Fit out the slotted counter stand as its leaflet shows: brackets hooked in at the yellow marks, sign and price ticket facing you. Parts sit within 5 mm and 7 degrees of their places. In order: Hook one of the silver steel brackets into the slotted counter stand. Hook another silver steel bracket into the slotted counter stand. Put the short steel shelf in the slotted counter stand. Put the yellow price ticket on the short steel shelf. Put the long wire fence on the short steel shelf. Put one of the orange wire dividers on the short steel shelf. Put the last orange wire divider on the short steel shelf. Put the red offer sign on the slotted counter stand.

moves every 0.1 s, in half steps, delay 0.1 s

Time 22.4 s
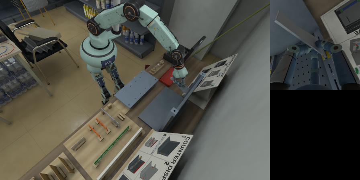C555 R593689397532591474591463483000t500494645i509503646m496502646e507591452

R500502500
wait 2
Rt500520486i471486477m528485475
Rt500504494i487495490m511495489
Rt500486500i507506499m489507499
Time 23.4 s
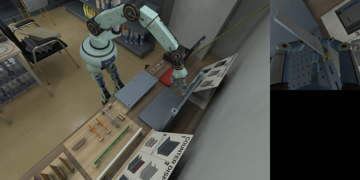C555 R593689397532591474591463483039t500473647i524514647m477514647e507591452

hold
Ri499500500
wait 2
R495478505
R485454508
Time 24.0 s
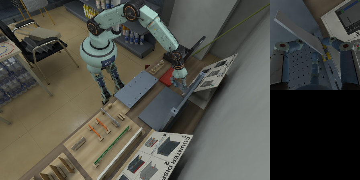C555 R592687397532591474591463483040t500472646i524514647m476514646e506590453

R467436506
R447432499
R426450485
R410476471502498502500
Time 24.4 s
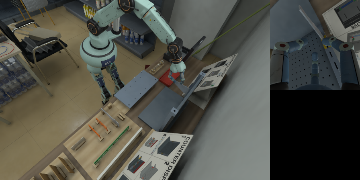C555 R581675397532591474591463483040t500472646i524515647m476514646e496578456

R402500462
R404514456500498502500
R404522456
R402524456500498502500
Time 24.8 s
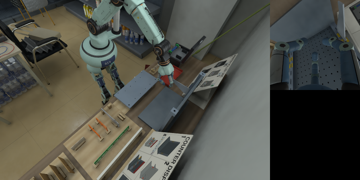C555 R560677388532591475592463484040t500472646i524514647m476514646e486572453

R402522458
R404522458501498504500
R402522456
R402520456
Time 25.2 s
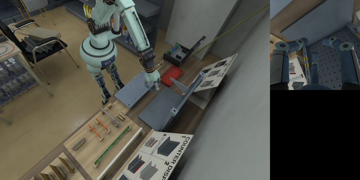C555 R538682379532592476592465485040t500472646i524514647m476514646e478570448

R402522456500498502500
R404522458
R404522456
R404522458500498502500
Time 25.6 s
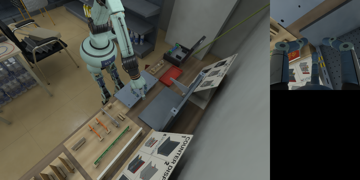C555 R517686370532592477593465486040t500472646i524514647m476514646e470570443

R402522458
R404522458501498504500
R402522456
R404524458
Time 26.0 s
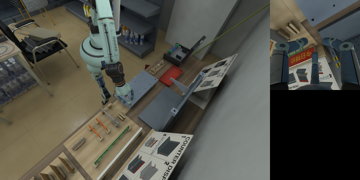C555 R496691361531593478593466488040t500472646i524514647m476514646e462573436

R402522458498498502500
R404522458
R410520459
R421520466500500502500
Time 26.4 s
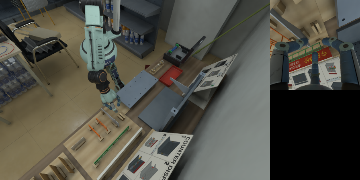C555 R475696351531593478594467489040t500472646i524514647m476514646e453578428

R448522474
R475526481
R493518491
hold
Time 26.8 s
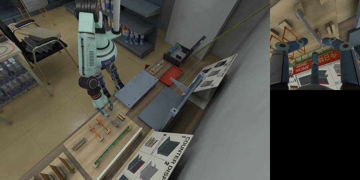C555 R468700347530593479594467489040t500472646i524514647m476514646e450582424

hold
R508520497t500504500i496497500m504498500
R513538490
R515542488t500504500i496497500m504498500
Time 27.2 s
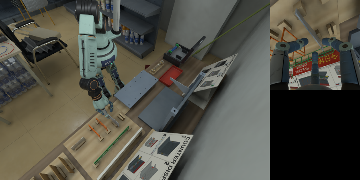C555 R469704346530593478594467489034t500475646i522513647m478513646e451585422

R513538490500498500500t500504500i496497500m504498500
R511530494t500504500i495497500m504498500
R507524495t500504500i495497500m504497500
R504512498t500504500i495497500m504497500
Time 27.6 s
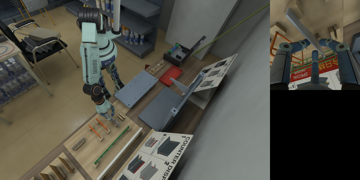C555 R471711345530593479594467490024t500480646i517509647m482510646e452591418

Rt500504500i495497500m504497500
R500500500t500504500i495497500m504498500
Rt500504500i495497500m504498500
Rt500504500i495497499m504498500
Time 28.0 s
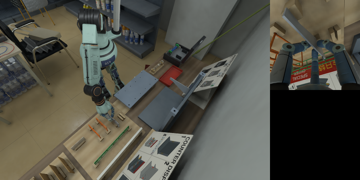C555 R472712345530593479594467490012t500485646i511506647m487508647e452591418

Rt500504500i495497499m504498500
Rt500504501i499500500m505497500
Rt500504500m505497499
Rm506497499
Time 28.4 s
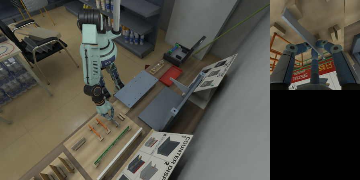C555 R472712345530593479594467490006t500490647i510506648m490505647e452591418

Rt500499499m506498499
Rt500506497i491495495m507497496
Rt500516491i478488485m519490486
Rt500524485i469482474m528485475
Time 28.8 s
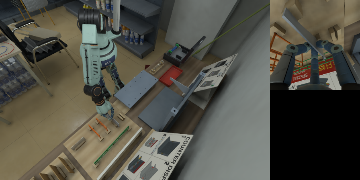C555 R472712345530593479594467490000t500492645i509505647m494502646e452591418

R500496500t500525483i467481471m530484472
R500486500
R500474500t500523484
R500464500m529484473
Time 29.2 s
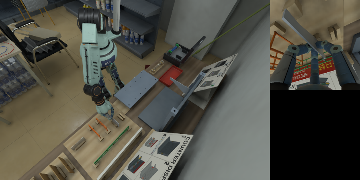C555 R472709345530593479594467490000t500494645i508505646m494502645e452589419

R500458500
R500458500
R500466500
R500482500
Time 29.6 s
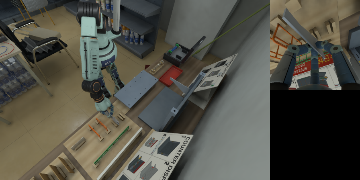C555 R472701345530593479594467490000t500494645i508505646m494502645e452584423

hold
hold
R500498500
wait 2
R502480500
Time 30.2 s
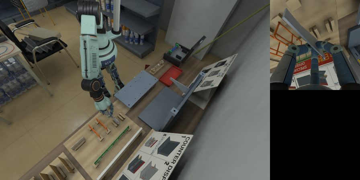C555 R472700345530593479594467490000t500494645i508505646m494502645e452584423

R510460501
R536452501
R563460502
R585472503
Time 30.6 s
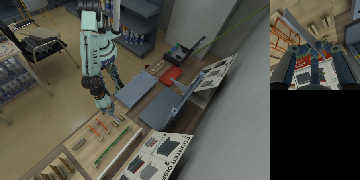C555 R477693345530593479594468490000t500494645i508505646m494502645e455580427

R593486504500500498500
R597490504
R597490504
R597492504500500498500
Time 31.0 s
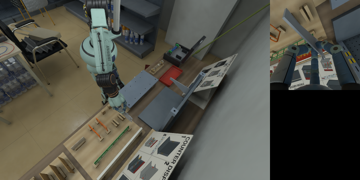C555 R497689345530593478594467490000t500494645i508505646m494502645e464581428

R597492504
R597490504
R597490504499498496500
R589492499
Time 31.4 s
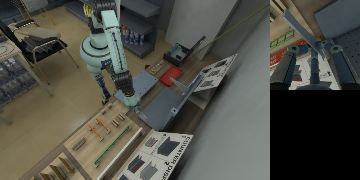C555 R519688346531593478594467490000t500494645i508505646m494502645e473585429

R575492490
R552496483
R532498482
R514498486
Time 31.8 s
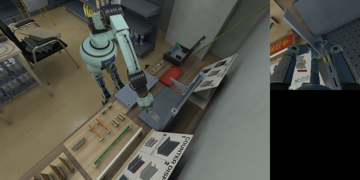C555 R534687343531592479593466490000t500494645i508505646m494502645e479592427

hold
R500498500
hold
hold
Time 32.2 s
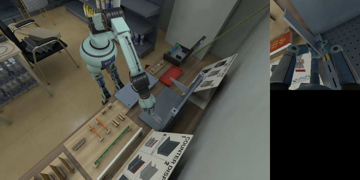C555 R535687342532592478593466490000t500494645i508505646m494502645e479592426

R505498495
R511498491
R513500490
R511502493498500500500
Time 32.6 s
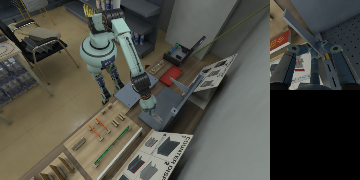C555 R536686341532592478593466490000t500494645i508505646m494502645e480594425

R505500495
R502498498
hold
hold
R502498502500502500500
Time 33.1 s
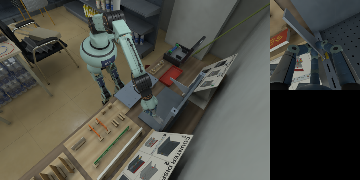C555 R537687340532592478593466490000t500494645i508505646m494502645e480595425

R502498504500504500500
hold
hold
hold
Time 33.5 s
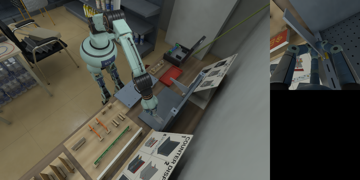C555 R538687340531592477593466489000t500494645i508505646m494502645e481595425

hold
R500500500500502500500
hold
hold
R500498500
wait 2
R503498496
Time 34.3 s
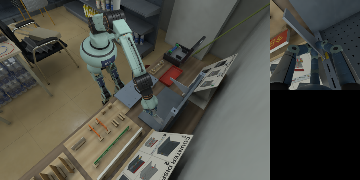C555 R538687340531592477593466488000t500494645i508505646m494502645e481595426

R505498493
R505500493
hold
R505500495
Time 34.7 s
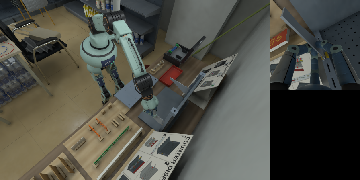C555 R538686339531592477593466488000t500493645i508504646m495501645e481596425

hold
Ri468483472
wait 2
R500500500
R497500504
R497502504
